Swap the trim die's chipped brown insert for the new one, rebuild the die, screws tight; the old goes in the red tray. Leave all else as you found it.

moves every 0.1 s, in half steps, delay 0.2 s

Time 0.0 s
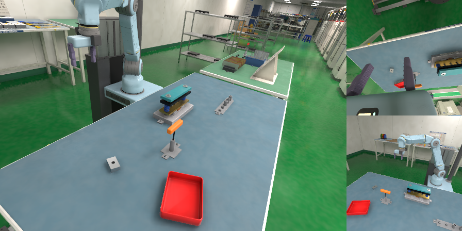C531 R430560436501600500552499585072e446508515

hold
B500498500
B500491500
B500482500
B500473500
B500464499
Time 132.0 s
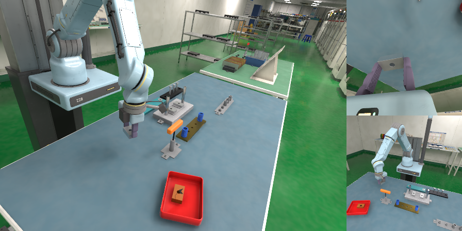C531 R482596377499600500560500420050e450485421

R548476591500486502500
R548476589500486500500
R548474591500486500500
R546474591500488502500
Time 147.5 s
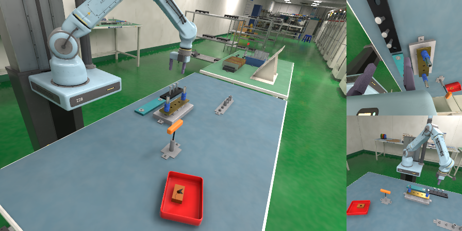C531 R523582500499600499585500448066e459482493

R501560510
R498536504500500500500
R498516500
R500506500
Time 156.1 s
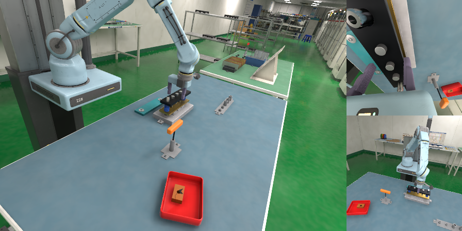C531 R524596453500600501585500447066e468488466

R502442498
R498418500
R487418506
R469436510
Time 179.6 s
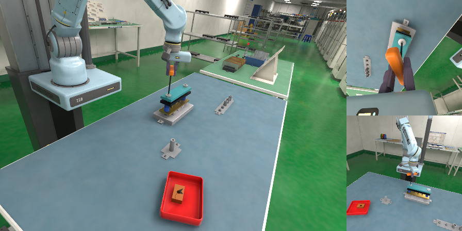C531 R505564440501600501400501510017e437469433

R504502504498614500500
R506502503498614500500
R506502501498614500500
R506502499498614500500
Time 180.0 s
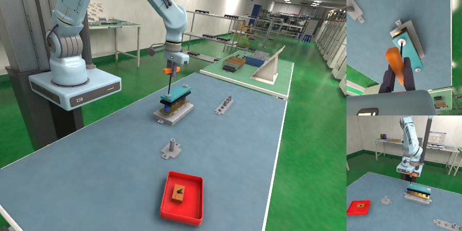C531 R506565441501600500440500580017e439468441

R506502497498612500500
R506502495498614502500
R505502493500614502500
R505502493500614502500
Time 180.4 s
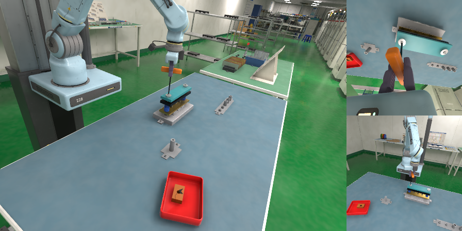C531 R508565442501600500520500598017e441467447

R503502492498614502500e512504521
R501502492498618502500
R499502490500620502500
R499502490500620502500
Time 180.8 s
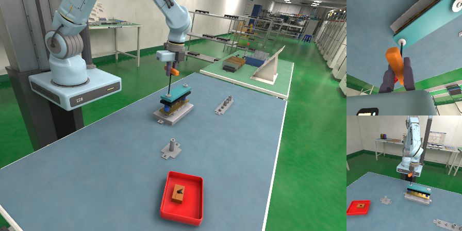C531 R509565441500600500587500550017e443467453

R497502490500620502500
R495502491498618502500
R493502493500618502500
R491502493500616500500
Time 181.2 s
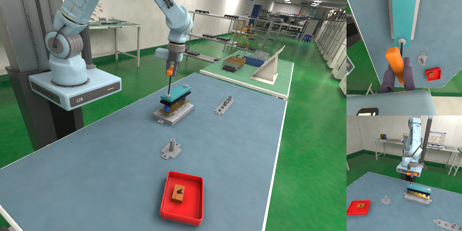C531 R509565439500600501593500463017e445468458

R494494497500580500500
R498486498498528502500
R500484500498466502500
R502490504500412500500
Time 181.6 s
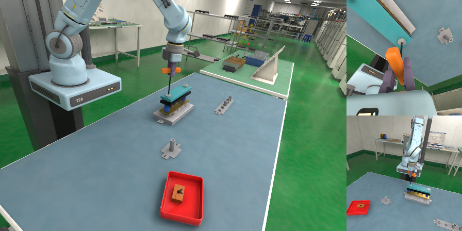C531 R508565438501600501540501408017e446468464

R505500506500386502500
R505502506500382502500
R503500508500380502500
R501500508500380500500
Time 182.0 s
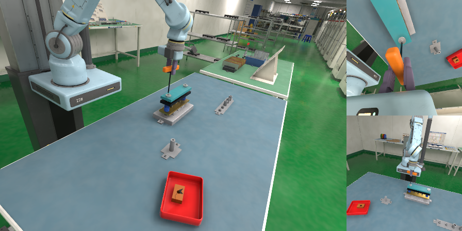C531 R509563438499600501580501440017e445467461

R499500508500382500500
R497500508500380500500
R497500506498382500500
R497500506498388500500
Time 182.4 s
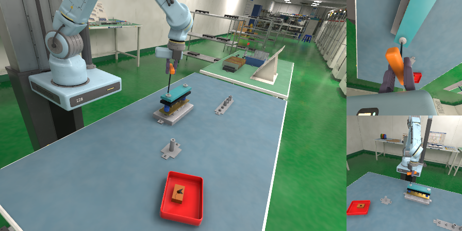C531 R509563440499600500597501524017e443467455

R494500505500388500500
R494500503500386502500
R492500501500388500500
R492500501500388500500
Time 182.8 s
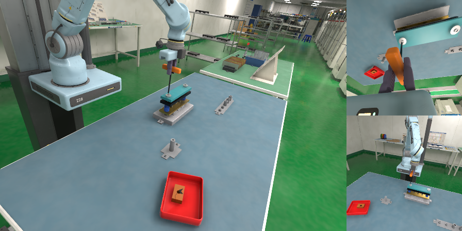C531 R508563441500600499544501590017e441466450

R492500497498388500500
R494500497498388500500e490504463
R496500496500390500500
R495500492500392500500
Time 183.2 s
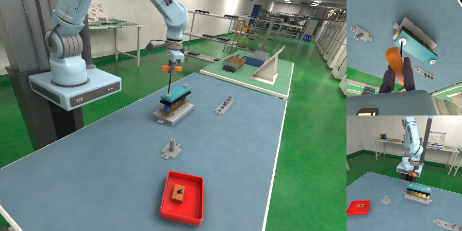C531 R506563441500600499462501593017e439466444

R497500494500392500500
R497500494500392500500
R499500492500392500500
R501500492500394502500
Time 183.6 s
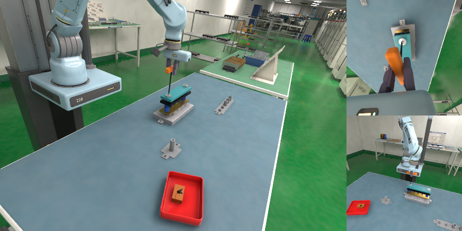C531 R505563440501600499406501535017e437468436

R503500494500394502500
R504500496500392500500
R504500496500392500500
R504500496500416500500
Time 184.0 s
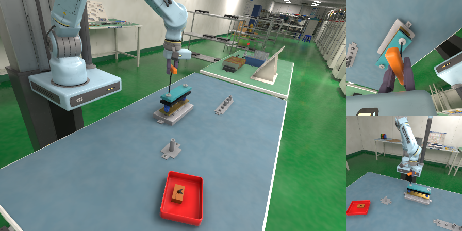C531 R506563439500600500410501457017e436471429

R504502498500458500500
R502506500
R500512502
R500514500
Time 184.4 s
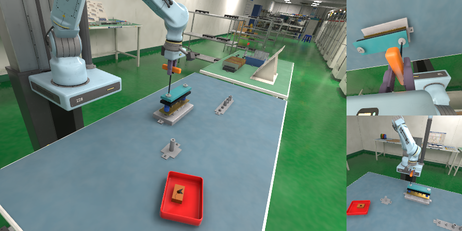C531 R506563438501600501449501414017e436473423

hold
hold
R498504502500546500500
R496504504500590500500
